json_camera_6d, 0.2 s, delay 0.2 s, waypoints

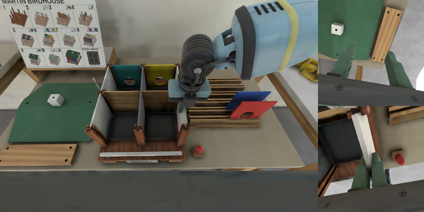R 83 10 464, 0 56 83, 100 -1 1, 5. L -410 -81 314, -1 57 82, 2 82 -57, 50. Base. Head 0 56. Camera 1316, 0 -56 -83
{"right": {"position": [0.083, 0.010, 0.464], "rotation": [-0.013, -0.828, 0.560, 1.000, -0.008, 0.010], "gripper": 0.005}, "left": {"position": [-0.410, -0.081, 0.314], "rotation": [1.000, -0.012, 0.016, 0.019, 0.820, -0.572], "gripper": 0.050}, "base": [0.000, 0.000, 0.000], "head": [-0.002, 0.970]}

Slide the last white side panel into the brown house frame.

{"right": {"position": [0.082, 0.023, 0.481], "rotation": [-0.021, -0.827, 0.562, 1.000, -0.011, 0.021], "gripper": 0.000}, "left": {"position": [-0.410, -0.081, 0.313], "rotation": [1.000, -0.012, 0.016, 0.019, 0.821, -0.571], "gripper": 0.050}, "base": [0.000, 0.000, 0.000], "head": [-0.010, 0.969]}
